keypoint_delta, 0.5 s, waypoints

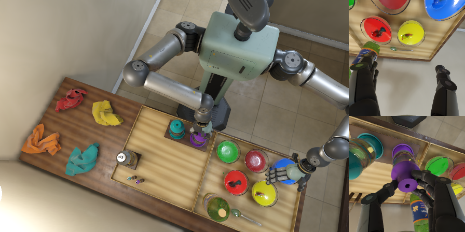R 138 1007 180, 9 98 -19, 100 -9 -1, 37, tips 0 -27 143, 23 19 143, 0 28 146, -23 15 146. L 508 948 -70, -16 86 -48, 95 0 -33, 126, tips 0 75 145, 23 -74 147, 0 -74 146, -23 -74 147. Base. Camera 1232, -1 96 27, 100 1 0

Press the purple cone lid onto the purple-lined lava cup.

R500508499513498500484501501t500537482i500486497m500478493r500480492 L500501498496500501504500498t500499500i500500500m500500500r500500500 B500500500
